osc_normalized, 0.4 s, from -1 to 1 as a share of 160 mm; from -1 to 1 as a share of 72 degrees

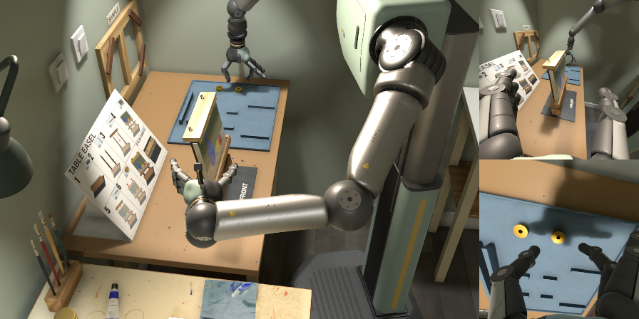R 355 -660 74, 0 0 -100, -100 2 0, 63, tips 0 -41 145, 23 103 129, 0 39 147, -23 101 130. L 534 187 357, -7 -99 -15, -100 7 -1, 126, tips 0 76 145, 23 -74 147, 0 -74 147, -23 -74 147. Base. Camera 540 1180 1249, -7 -75 -66, -99 12 -3

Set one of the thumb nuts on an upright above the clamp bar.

[0.002, -0.002, -0.170, 0.000, 0.000, 0.000, 0.25, 0.000, 0.030, 0.000, 0.000, 0.000, 0.000, 0.000, -0.027, 0.000, 0.000, 0.000, 0.000, 0.002, -0.001, -0.001, 0.000, 0.000, 0.000, -1.00, 0.000, 0.000, 0.000, 0.000, 0.000, 0.000, 0.000, 0.000, 0.000, 0.000, 0.000, 0.000, 0.000, 0.000, 0.000]
